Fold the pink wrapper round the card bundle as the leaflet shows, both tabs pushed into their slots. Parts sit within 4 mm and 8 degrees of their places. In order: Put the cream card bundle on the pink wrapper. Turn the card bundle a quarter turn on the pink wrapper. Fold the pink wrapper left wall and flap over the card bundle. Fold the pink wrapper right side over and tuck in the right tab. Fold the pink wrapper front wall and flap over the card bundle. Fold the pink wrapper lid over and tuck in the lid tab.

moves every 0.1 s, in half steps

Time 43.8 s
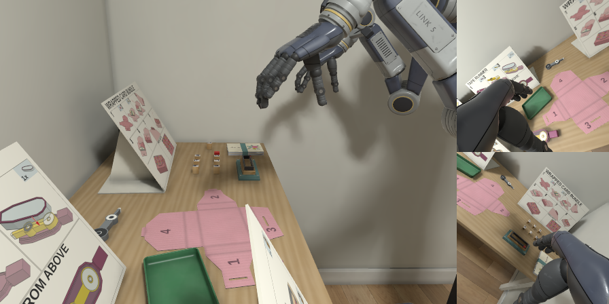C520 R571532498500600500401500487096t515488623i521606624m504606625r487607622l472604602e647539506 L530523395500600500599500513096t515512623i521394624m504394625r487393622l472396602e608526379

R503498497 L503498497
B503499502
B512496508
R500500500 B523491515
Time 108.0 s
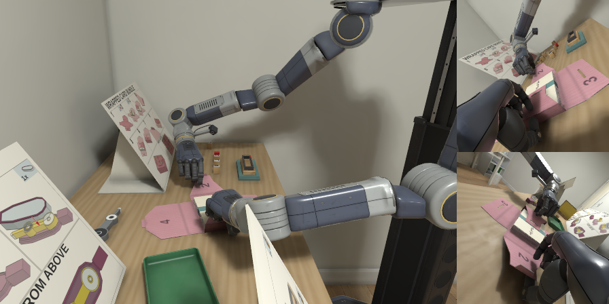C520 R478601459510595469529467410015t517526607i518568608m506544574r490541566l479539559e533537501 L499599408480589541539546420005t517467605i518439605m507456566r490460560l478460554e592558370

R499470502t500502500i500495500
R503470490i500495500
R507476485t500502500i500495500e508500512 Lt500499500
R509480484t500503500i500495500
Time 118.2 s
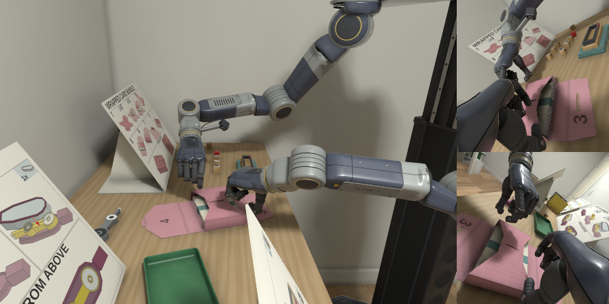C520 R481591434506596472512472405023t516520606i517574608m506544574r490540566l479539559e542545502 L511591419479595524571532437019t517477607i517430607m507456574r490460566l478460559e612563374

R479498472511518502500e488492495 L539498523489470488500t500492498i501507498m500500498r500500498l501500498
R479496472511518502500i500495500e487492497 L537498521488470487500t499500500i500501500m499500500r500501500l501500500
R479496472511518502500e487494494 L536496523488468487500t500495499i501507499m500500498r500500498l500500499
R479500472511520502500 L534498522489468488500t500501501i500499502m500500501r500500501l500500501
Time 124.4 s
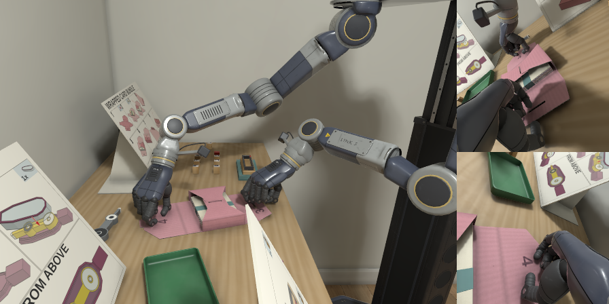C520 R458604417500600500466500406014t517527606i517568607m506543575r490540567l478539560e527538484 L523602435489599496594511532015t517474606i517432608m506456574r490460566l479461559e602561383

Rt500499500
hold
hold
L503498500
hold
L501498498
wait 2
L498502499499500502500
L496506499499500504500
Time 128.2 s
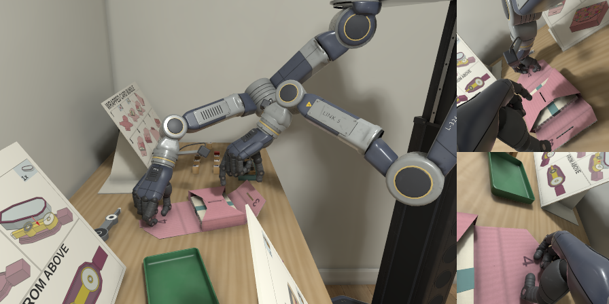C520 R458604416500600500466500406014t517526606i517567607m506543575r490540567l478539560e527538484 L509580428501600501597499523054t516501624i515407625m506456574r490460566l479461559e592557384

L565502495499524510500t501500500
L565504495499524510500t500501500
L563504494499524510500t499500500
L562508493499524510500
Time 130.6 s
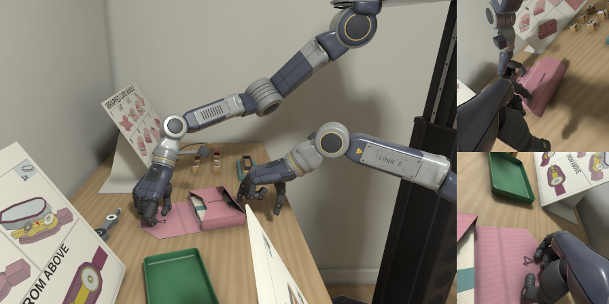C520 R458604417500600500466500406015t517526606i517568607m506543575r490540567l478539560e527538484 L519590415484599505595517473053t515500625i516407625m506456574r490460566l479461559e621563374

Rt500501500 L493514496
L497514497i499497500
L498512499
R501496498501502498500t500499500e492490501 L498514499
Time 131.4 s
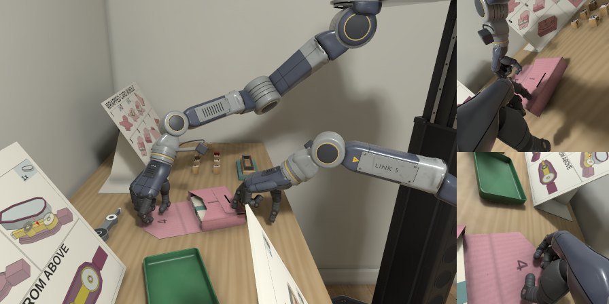C520 R457601416501600501457502410016t517526606i517570610m506543575r490540567l478539560e526536485 L517594414482598505594518473055t515500625i514405625m506456574r490460566l479461559e621563374

R492496493503536497500 Li500501500
R492496493503536500500t500501500i500499499
R492496493503536500500 Li500502501
R491498495503536497500
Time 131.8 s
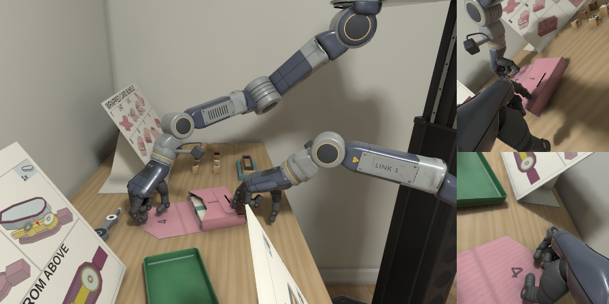C520 R454601415503600503435504424015t517526606i517568608m506543575r490540567l478539560e526536484 L517594414482598505594518473055t515500625i515405624m506456574r490460566l479461559e621563374

R490498494503536497500
R490498494501538498500 L503506500i500503501
R491496495501538498500e492492485 Li501503501
R493498496504536498500
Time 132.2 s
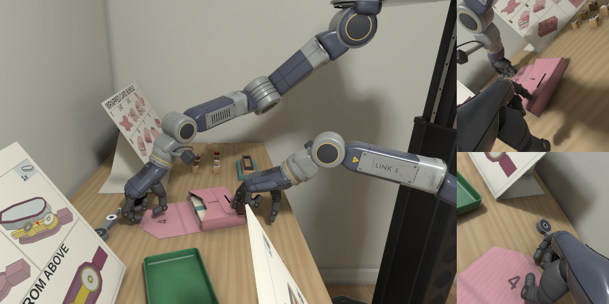C520 R452600413507600503414507449014t517526606i517568608m506543575r490540567l478539560e525535481 L517594414482598505594519473054t515500625i515406625m506456574r490460566l479461559e621563374

R491502495504534498500
R494508495501526498500
R495512496500516500500 Li500503500
R498508499500508500500 Li500503500
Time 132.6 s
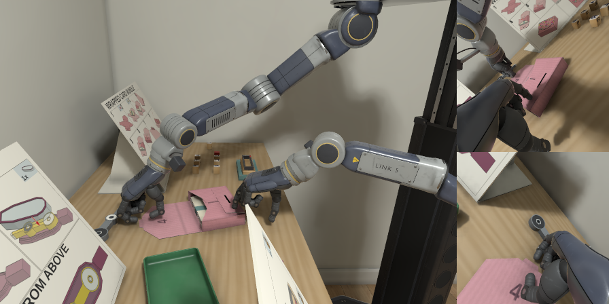C520 R450602412508600503406509467014t517526606i517568608m506543575r490540567l478539560e524535476 L517594414482598505594519473054t515500625i515406625m506456574r490460566l479461559e621563374

hold
Li500504501
hold
hold
R501506498
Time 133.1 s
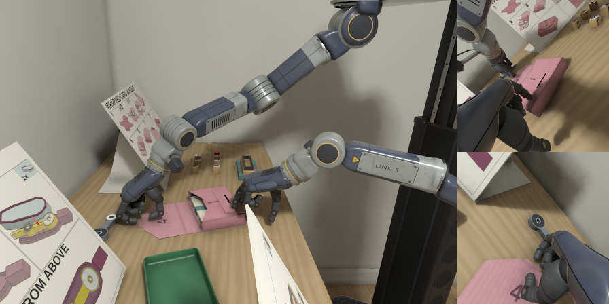C520 R450602412508600503406509468014t517526606i517568608m506543575r490540567l478539560e524535476 L517594414482598505594519473054t515500625i515406626m506456574r490460566l479461559e621563374

R502514501 Li501504500
R506510502
R509502502
R510502503
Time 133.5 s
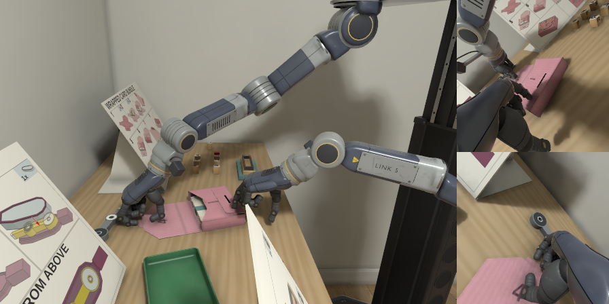C520 R450604412508600503406509468014t517526606i517568607m506543575r490540567l478539560e524535476 L516594414482598505594519473054t515500625i515406625m506456574r490460566l479461559e621563374

R510500503 Li500505501
R509498502
R504494501
R504492501i500498500
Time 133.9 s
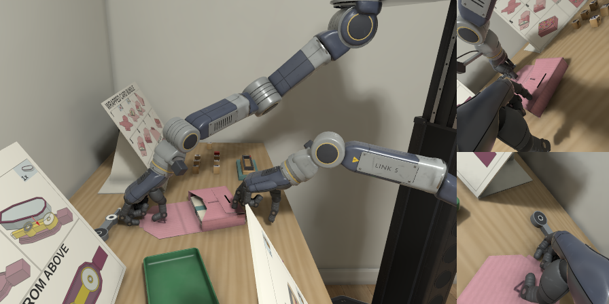C520 R451604413508600503406509468015t517526606i517570608m506543575r490540567l478539560e525536477 L516594414482598505594519473054t515500625i515406625m506456574r490460566l479461559e621563374

R503490500i501497500
R496494499501500498500
R490496497i501496499
R493496496501500498500
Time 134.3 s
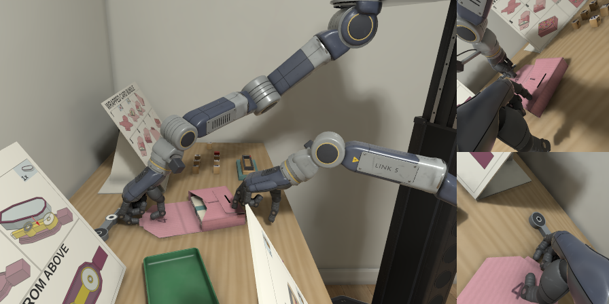C520 R450603413509600503406510468014t517526606i518567608m506543575r490540567l478539560e524535476 L517594414482598505594519473054t515500625i515406625m506456574r490460566l479461559e621563374

Ri500500499 Li500505501
hold
Ri499501500
Li501505501
R500504500500500497500
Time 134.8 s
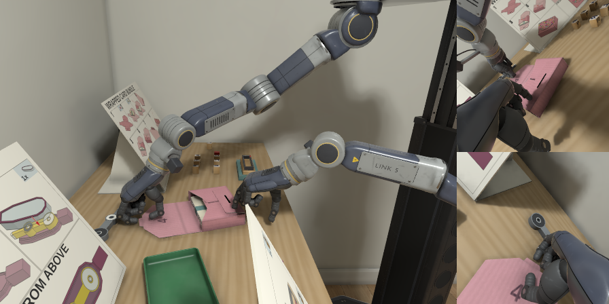C520 R450603413510599504406511468014t517527606i517567608m506543575r490540567l478539560e523534475 L517594414482598505594519473054t515500625i515406626m506456574r490460566l479461559e621563374

R500510500 Li501506500
R504506501501500498500
R510502503
R513500503
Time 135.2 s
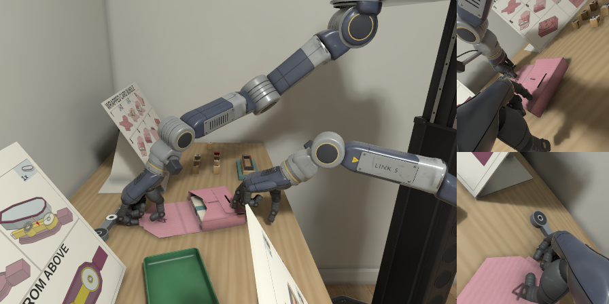C520 R451604413512599504406512468014t517527606i517567608m506543575r490540567l478539560e524534475 L516594414482598505594519473054t515500625i515407625m506456574r490460566l479461559e621563374

R512500505499500502500
R507502504495500512500
R507504501493502523500i500499500e521524531
R507502501493500523500 Li500505501
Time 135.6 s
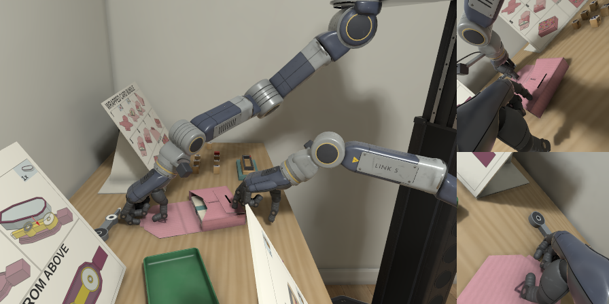C520 R451604413500600500405500468014t517527606i517569608m506543575r490540567l478539560e527538480 L516594414482598505594519473053t515500625i515407625m506456574r490460566l479461559e621563374

R507500501494500516500
R506498500495500512500i500498499
R506498500497500510500t500498501i501497499
R507498501498500509500i501497498
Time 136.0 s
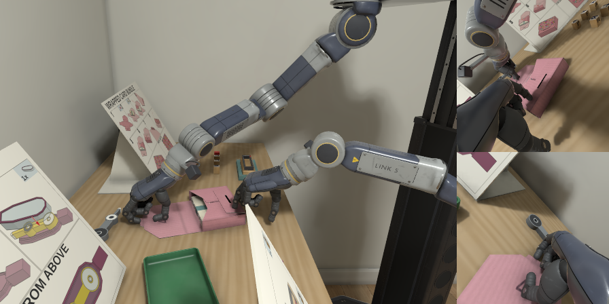C520 R452604413491600497406491468014t517528606i517570609m506543575r490540567l478539560e531542483 L516594414482598505594519473053t515500625i515407625m506456574r490460566l479461559e621563374

R510498501i501496498
R508498499500500500500 Li500504501
Rt500498501i500495498
Li500503501
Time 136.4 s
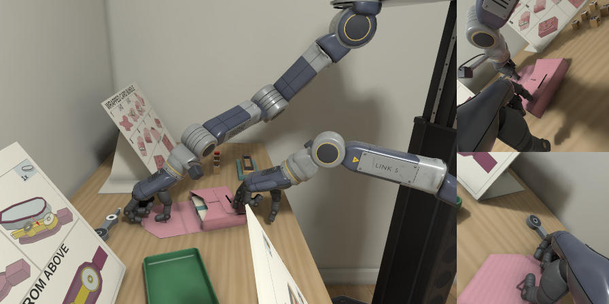C520 R452603413491600497406490469016t517526607i517570608m506543575r490540567l478539560e532542484 L517594414482598506594519473053t515500625i515408626m506456574r490460566l479461559e621563374

Rt501500500i501494497 Li500502500
hold
R504500501t500501500i501494498
R509500502 Li500501500
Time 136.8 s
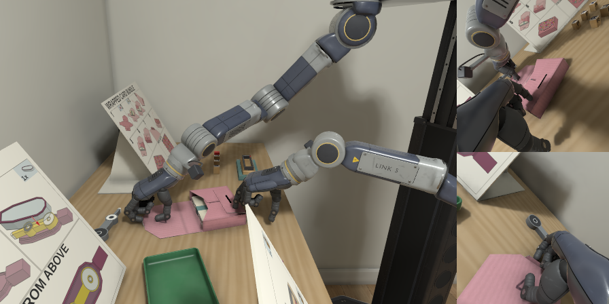C520 R452603414491600497406490469015t518526607i517568607m506543575r490540567l478539560e532542484 L517594414482598506594519473053t515500625i515408626m506456574r490460566l479461559e621563374

R510500503
R509502502500500500500
R507500501
R507500501i500498500 Li499501500
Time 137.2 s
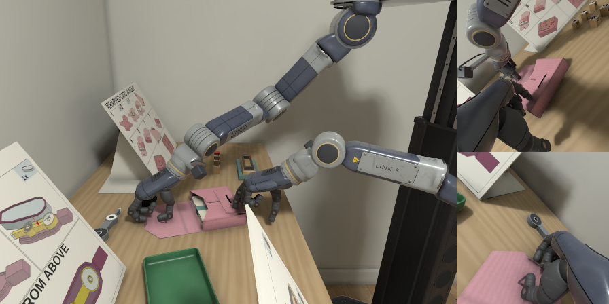C520 R454603414491600497406490469013t517527607i518565607m506543575r490540567l478539560e533543485 L517594414482598506594519473053t515500625i515408625m506456574r490460566l479461559e621563374

R506500502503500497500i500499500
R504502501504500493500
R503502500503500490500i500501500
R503502500503500487500t500499500
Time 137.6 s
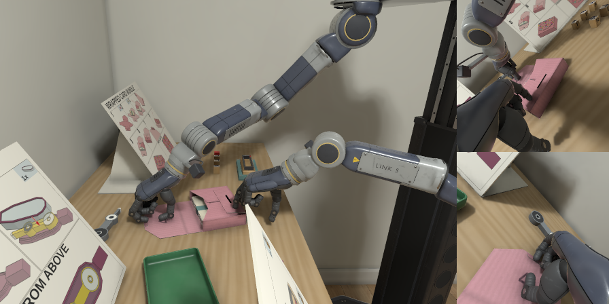C520 R455604414497600499405497468012t517527607i518565607m506543575r490540567l478539560e531542484 L517594414482598506594519473053t515500625i515407625m506456574r490460566l479461559e621563374

R500500500502500491500 Li500500501
R498496499498500506500i499501501
R496492499495500515500i499502501
R491490498497500510500
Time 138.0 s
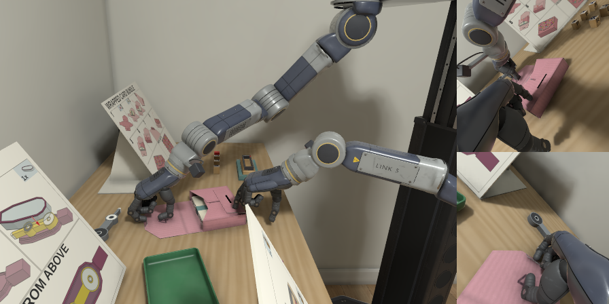C520 R454603414494600498405494469014t517526607i517566607m506543575r490540567l478539560e532542484 L517594414482598506594519473053t515500625i515407626m506456574r490460566l479461559e621563374

R489490498500500500500 Li500500499
R486492504503500490500
R488496511507500482500
R490496512507500480500e467466483
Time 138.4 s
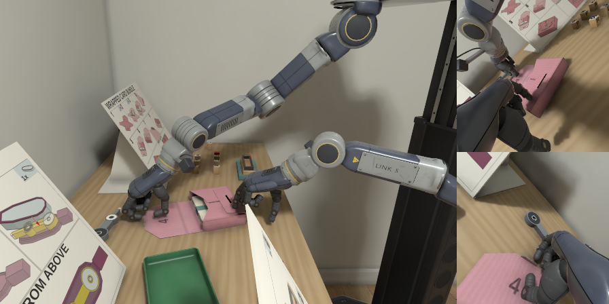C520 R451602416502600501405502469014t517526607i517567608m506543575r490540567l478539560e528539482 L517594414482598505594519473054t515500625i515407625m506456574r490460566l479461559e621563374

R491498513504500483500
R494502519502500491500
R497504519
R501502511
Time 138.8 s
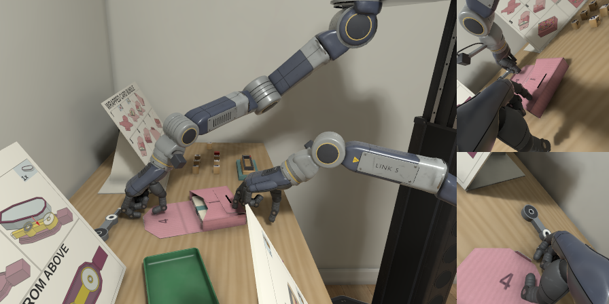C520 R450603419508600502405509469014t517526607i517567608m506543575r490540567l478539560e525536482 L517594414482598505594519473054t515500625i515407625m506456574r490460566l479461559e621563374

hold
hold
R502506501 Li501501501
R502512501
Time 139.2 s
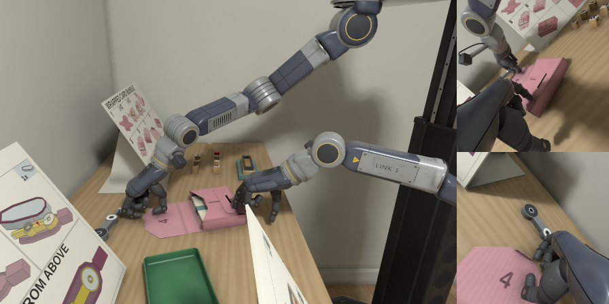C520 R450603419508600502405508469014t517526607i517567608m506543575r490540567l478539560e526536482 L517594414482598505594519473054t515500625i515407625m506456574r490460566l479461559e621563374

R506508502
R509502502
R511502502
R510502503
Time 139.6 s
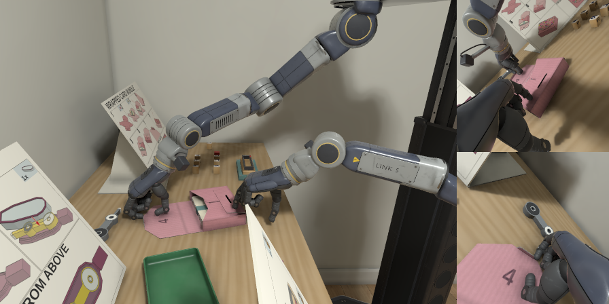C520 R452604420508600502405508469015t517526607i517568607m506543575r490540567l478539560e527537483 L517594414482598505594519473054t515500625i515407626m506456574r490460566l479461559e621563374

R507498504
R504492501
R504482501501498498500i500498500
R504470501 Li499500500
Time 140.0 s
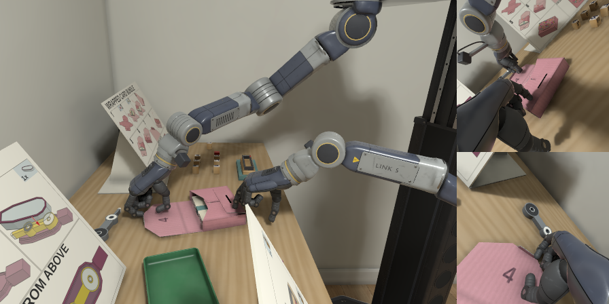C520 R452601420508600503406509468016t517526607i517570609m506543575r490540567l478539560e527537484 L517594414482598506594519473053t515500625i516407626m506456574r490460566l479461559e621563374

R506464502i500497500 Li499500499
R510462503i501496499
R515462505e497494519
R517462504i501496498
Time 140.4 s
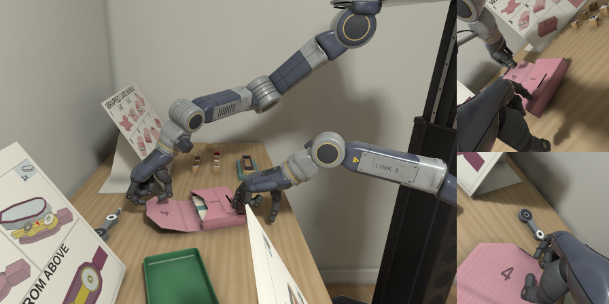C520 R454593421508600503406509468016t517526607i517570609m506543575r490540567l478539560e527536487 L517594414482598506594519473054t515500625i515407625m506456574r490460566l479461559e621563374

R520466504i501495498
R517474504501500498500t500496500i500499498
R498494499503500490500i500500499
R477512490506500481500i500501499 Li500501501
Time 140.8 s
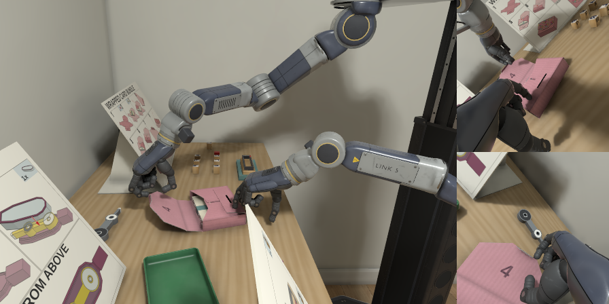C520 R455590421514599504406514468019t517523607i517569607m506543575r490540567l478539560e526535488 L517594414482598505594519473054t515500625i515406625m506456574r490460566l479461559e621563374

R469530487507500480500i500502499
R475544489507500480500i500502500
R487548494507500480500
R498544499507500482500
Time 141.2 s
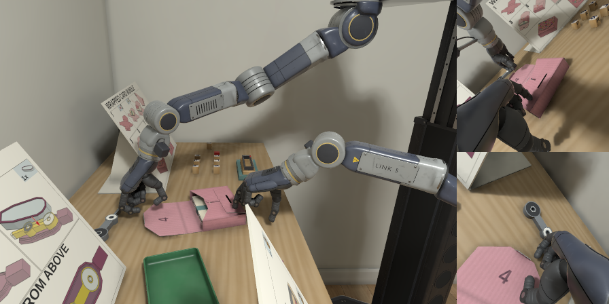C520 R451598420528596509410530469020t517522607i517571607m506543575r490540567l478539560e519528474 L517594414482598505594519473054t515500625i515407625m506456574r490460566l479461559e621563374

R510526503506500487500
R520508507503500490500
R523498510
R523498510t500504500i499500501
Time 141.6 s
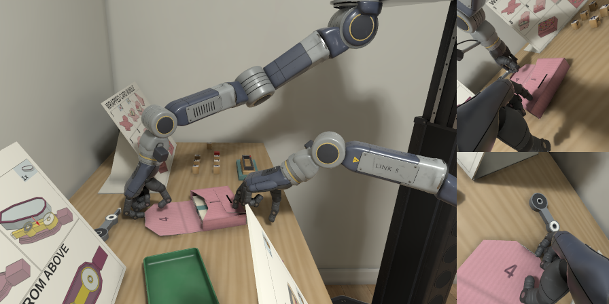C520 R454601421535593512412537470022t517522607i517575608m506543575r490540567l478539560e519528472 L517594414482598506594519473053t515500625i515408626m506456574r490460566l479461559e621563374

R507494504t500505500i500499500
R490484499i500499500
R494474500499500504500 Li500499500
R510468503498500509500i500501500e501502538
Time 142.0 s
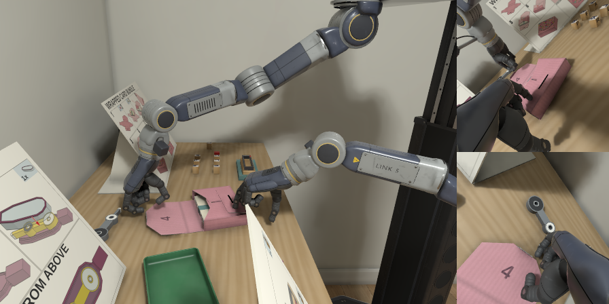C520 R454597421533594511411535470017t517527607i516574608m506543575r490540567l478539560e519528473 L517594414482598506594519473053t515500625i515407626m506456574r490460566l479461559e621563374

R519468508498502509500e506508545
R520470507496500507500t500497499i501497499m500500499r500500499
R519478506496500507500t500503498i501491498m500500497r500500497l501500498
R516484506498500506500t500502500i500495500m500500499r500500499l501500500
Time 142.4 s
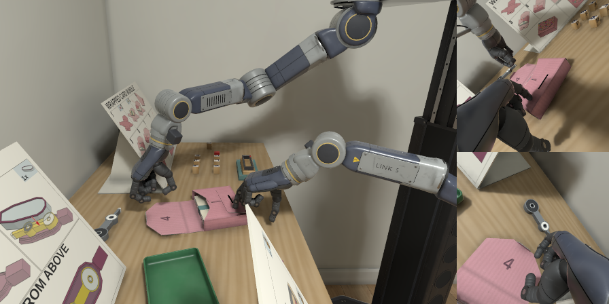C520 R458591423527596509409529470014t517527605i517569606m506544573r490540565l479539559e521531483 L517594414482598505594519473054t515500625i515407626m506456574r490460566l479461559e621563374

R513488503498500506500i500496501m500500501
R511490502499500504500i500496501r500500501l500500501
R509494502499500504500
R507496501499500504500t501501500i501495500
